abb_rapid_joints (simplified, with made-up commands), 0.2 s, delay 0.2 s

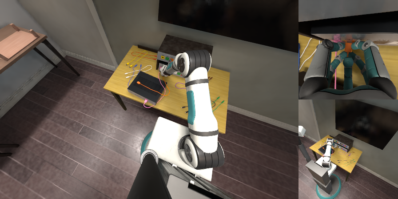R joints -28 59 89 30 -8 142, 711 332 815, 59 24 -77, -61 -49 -62, 22, tips 0 -27 147, 25 -8 147, 3 9 146, 12 -17 93, -10 -2 147. Torso joints 714. Base. Camera -2 211 1637, 39 16 -91, 37 -93 0
MoveAbsJ [-28.3,58.6,89.1,30.1,-8.1,141.8], v10, fine, tool0;
g_MoveTo 21.8;
Set_thumb [0.0,-26.8,146.5];
Set_index [25.3,-8.0,146.5];
Set_middle [2.7,8.6,145.9];
Set_ring [12.2,-17.0,93.1];
Set_little [-10.4,-2.5,146.6];
Set_torso [713.6];
Set_base [0.0,0.0,0.0];

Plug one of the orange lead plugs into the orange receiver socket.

MoveAbsJ [-27.9,59.0,87.6,31.7,-7.7,139.9], v40, fine, tool0;
g_MoveTo 19.2;
Set_thumb [0.0,-27.0,146.6];
Set_index [27.3,-11.0,148.2];
Set_middle [-3.0,-3.7,137.2];
Set_ring [12.0,-16.7,93.6];
Set_little [5.3,2.3,136.4];
